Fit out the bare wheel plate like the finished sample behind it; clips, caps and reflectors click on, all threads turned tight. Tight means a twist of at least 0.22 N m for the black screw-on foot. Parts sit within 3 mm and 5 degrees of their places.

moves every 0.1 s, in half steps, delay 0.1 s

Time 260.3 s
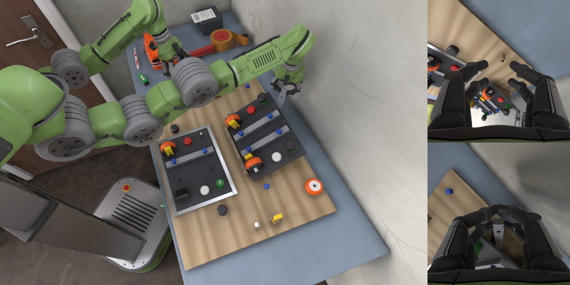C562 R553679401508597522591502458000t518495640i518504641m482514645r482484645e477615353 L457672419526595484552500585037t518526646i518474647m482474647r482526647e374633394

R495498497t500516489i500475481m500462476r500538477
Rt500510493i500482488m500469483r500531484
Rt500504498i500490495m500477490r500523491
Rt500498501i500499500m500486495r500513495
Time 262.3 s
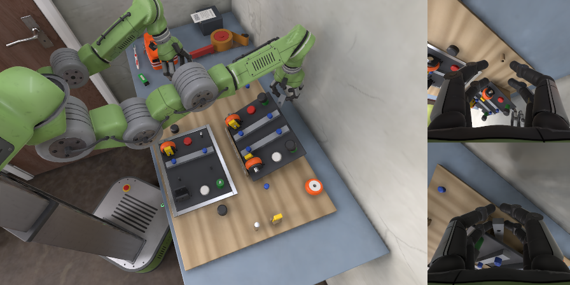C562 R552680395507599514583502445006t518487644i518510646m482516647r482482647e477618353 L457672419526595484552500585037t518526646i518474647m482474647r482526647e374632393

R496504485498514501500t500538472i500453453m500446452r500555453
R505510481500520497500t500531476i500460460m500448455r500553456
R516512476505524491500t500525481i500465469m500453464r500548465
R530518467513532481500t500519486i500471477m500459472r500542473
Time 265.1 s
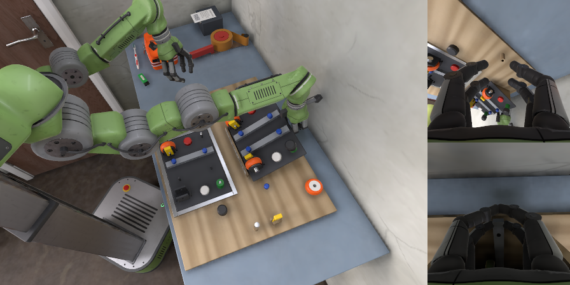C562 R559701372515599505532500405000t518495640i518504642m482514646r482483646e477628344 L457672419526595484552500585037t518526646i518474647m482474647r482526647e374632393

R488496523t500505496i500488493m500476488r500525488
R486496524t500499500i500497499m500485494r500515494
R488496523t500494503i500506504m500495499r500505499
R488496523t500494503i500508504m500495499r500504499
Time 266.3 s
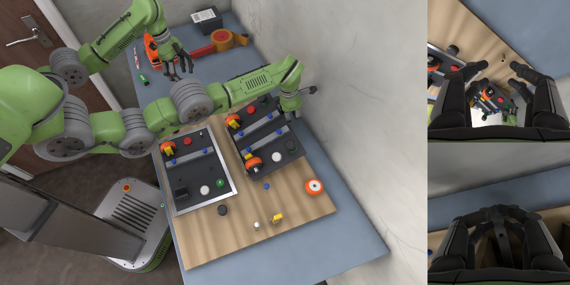C562 R557699383523597505512503401000t518495640i518504641m482515646r482484646e473628349 L457672419526595484552500585037t518526646i518474647m482474647r482526647e374632393

R520492512505504475500t500503498i500492496m500478490r500520491
R516488510505504478500t500497501i500501501m500487495r500511496
R512482505506502482500t500493503i500508504m500494498r500503499
R510474502504502486500t500494503i500507504
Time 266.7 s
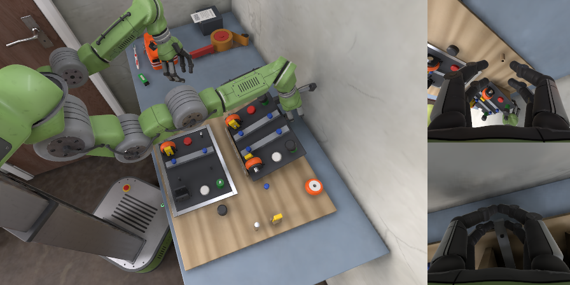C562 R563696386539592508511504401000t518490642i518506643m482517647r482483646e468634348 L457672419526595484552500585037t518526646i518474647m482474647r482526647e374632393

R507474499505502491500t500508498i500489495m500478491r500520492
R504474499502494493500t500528484i500464473m500456472r500542474
R505478496499482493500t501538471i500453451m500444449r500555452
R499498493495472497500t501531476i500460461m500447455r500552457
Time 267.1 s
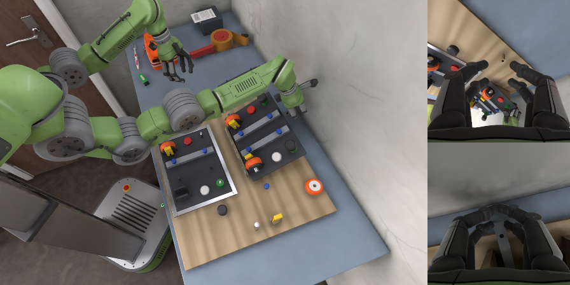C562 R564692386543589511517504402000t518495641i518504642m482515646r482484646e466635347 L457672419526595484552500585037t518526646i518474647m482474647r482526647e374632393

R494524490490468503500t500524482i500465470m500453464r500547466
R483534488489476515500t500518487i500472478m500459473r500541474
R474526488489490525500t500512492i500479486m500466481r500533482
R468514487490498529500t500506496i500487493m500474488r500525489
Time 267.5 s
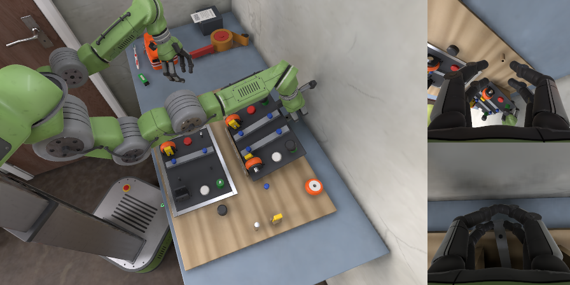C562 R563697384536593512532500405000t518495641i518504642m482515646r482484646e468635346 L457672419526595484552500585037t518526646i518474647m482474647r482526647e374632393

R467506489490500529500t500500499i500496499m500483493r500516494
R471504490491500523500t500494502i500506503m500493497r500506498
R475508492493500519500t500494503i500508504m500495498r500504499
R482508494496500511500t500498502i500504502m500492497r500508498
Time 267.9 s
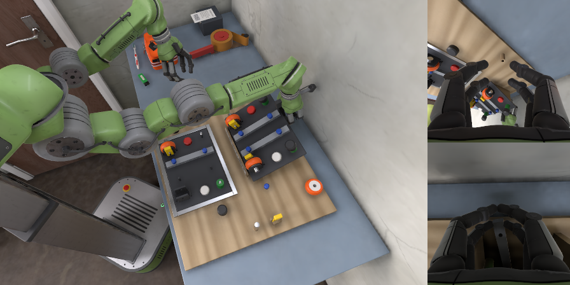C562 R556700382517598506532500405003t518489643i518508644m482516647r482482647e475627349 L457672419526595484552500585037t518526646i518474647m482474647r482526647e374632393

R489502496499500506500t500518491i500476485m500467482r500533483
R495498497t500534476i500456461m500450461r500551461
Rt500533472i500458455m500446450r500555451
Rt500527479i500463466m500450460r500550461
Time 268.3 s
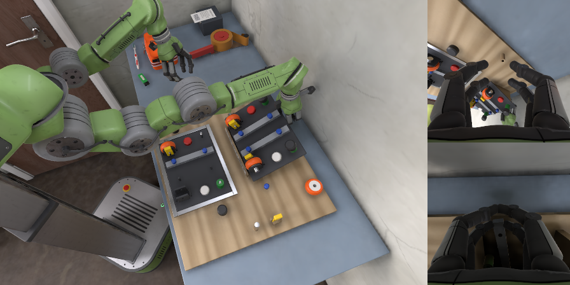C562 R555701382514599505532500405000t518495640i518504641m482515646r482484646e475626349 L457672419526595484552500585037t518526646i518474647m482474647r482526647e374632393

Rt500520485i500470475m500456469r500544470
Rt500514490i500476483m500463477r500537478
Rt500508495i500484490m500470484r500530485
Rt500503499i500492497m500479491r500521492
R494498499500502500500t500497502i500501502m500488496r500511496
R494496505500512500500t500493504i500508505m500496499r500504499e499512506 Le504496502
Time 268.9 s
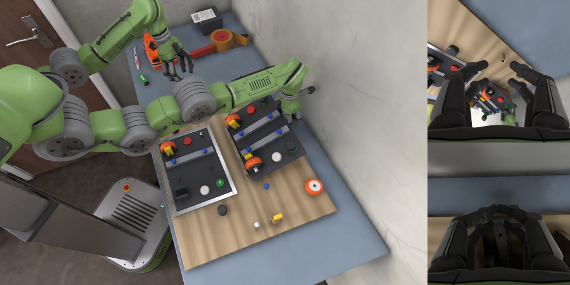C562 R555701382514599505532500405000t518493641i518504642m482515646r482483646e475626349 L457672419526595484552500585037t518526646i518474647m482474647r482526647e374632393

R493496511502524499500
R499490508505528493500t500505499i500494497m500484494r500516494
R507484505507528489500t500525486i500467476m500461476r500539477
R514484504507520484500t500537472i500453454m500447454r500554455
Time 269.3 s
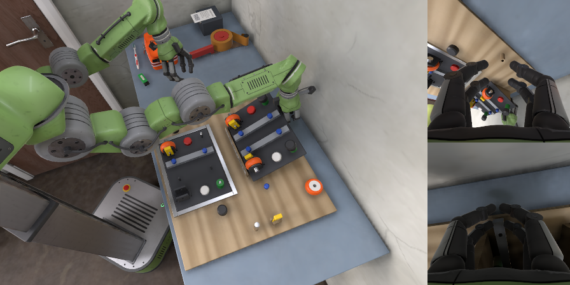C562 R556700383518598505517502402000t518492643i518505643m482516647r482483646e474628349 L457672419526595484552500585037t518526646i518474647m482474647r482526647e374631393

R518488506505510478500t500532474i500459458m500446452r500553454
R519494507505504475500t500526481i500465469m500451462r500547465
R519494510505504475500t500520486i500471477m500456471r500541473
R518486509503502479500t500514491i500478485m500463479r500534481
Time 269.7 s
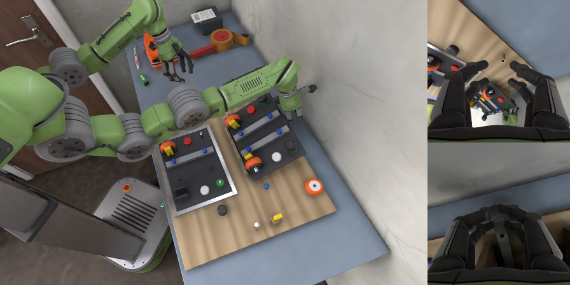C562 R561698385534594507511503401000t518495641i518504642m482516646r482485645e469634348 L457672419526595484552500585037t518526646i518474647m482474647r482526647e374631393

R512478505504502483500t500508495i500486492m500471486r500526488
R508474504505502488500t500501498i500494497m500480491r500517493
R506474501505502491500t500495502i500504503m500490497r500507498
R506472501506500492500t500494503i500508504m500494498r500503499
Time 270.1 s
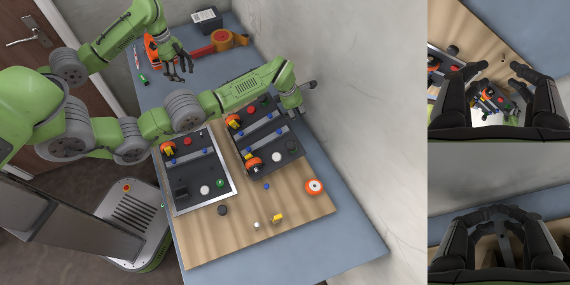C562 R564694386542590509511505401000t518491641i518505642m482517647r482483646e467637348 L457672419526595484552500585037t518526646i518474647m482474647r482526647e374631393

R506470501505500493500
R503472500505500496500t500514493i500481489m500470485r500528487
R501468502505500496500t500532479i500459466m500452464r500547467
R499470498506500498500t500535471i500455453m500444448r500555451
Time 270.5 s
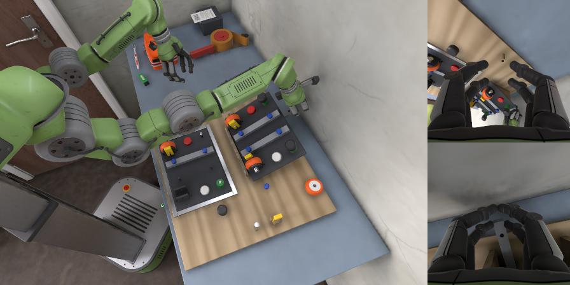C562 R565689387545588512512508401000t518493641i518504642m482516647r482484646e466636347 L457672419526595484552500585037t518526646i518474647m482474647r482526647e374631393

R497470500t500528478i500462464m500448457r500550460
R496468498506498501500t500522484i500468473m500453466r500544469
R497470500t500515490i500474481m500459475r500537478
R497470500500494500500t500509494i500482488m500467482r500530485
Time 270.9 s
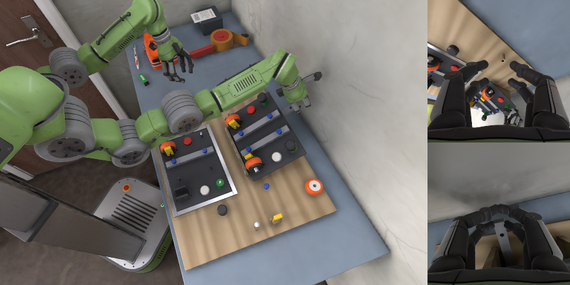C562 R565682387546587516513511402000t518495640i518504642m482516646r482485645e466634345 L457672419526595484552500585037t518526646i518474647m482474647r482526647e374631393

R497472500496486498500t500504498i500490495m500475489r500521491
R501478494488476495500t500498501i500499500m500485494r500512496
R501486489481470493500t500493503i500508504m500494498r500503499
R501492492485478494500t500494503i500507504
